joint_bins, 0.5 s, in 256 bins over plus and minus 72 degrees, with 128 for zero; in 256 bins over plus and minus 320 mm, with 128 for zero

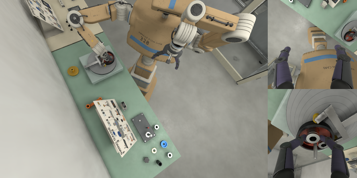R joints 94 50 -128 125 -67 -4 -118, 197 -345 115, -27 -6 -96, 16 -99 1, 33, tips 0 -23 146, 0 26 146. L joints 155 10 -100 98 -84 63 -94, 262 111 532, 0 0 -100, 0 -100 0, 126, tips 0 75 146, 0 -74 147. Torso joints 657. Base. Camera 685 36 1144, -31 -4 -95, -40 91 10

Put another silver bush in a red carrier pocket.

123 129 131 125 127 126 126 36 128 127 128 128 128 127 128 128 128 128 128 128 129 255 128 128 128 128 128 128 128 128 128 128
